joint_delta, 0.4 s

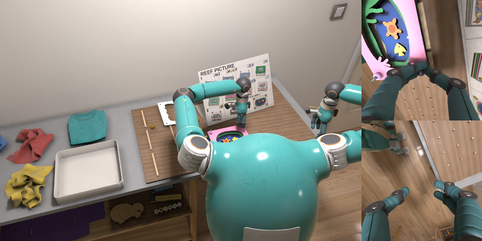R joints 83 105 -63 138 107 -83 62, 295 -316 187, -1 1 -100, 99 -13 -1, 49, tips 0 -34 145, 12 32 146, -12 32 146. L joints 94 32 -75 86 -88 86 72, 453 -4 85, -10 -3 -99, 100 -2 -10, 2, tips 0 12 144, 12 1 143, -12 -15 146. Torso joints 469. Base. Camera -611 252 1174, 71 3 -71, 1 -100 -4

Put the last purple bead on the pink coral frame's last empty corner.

R500500500500500500500501t500500500i500499500m500500500 L495498497498495495499498t500493497i500501499m500509497 B500500500
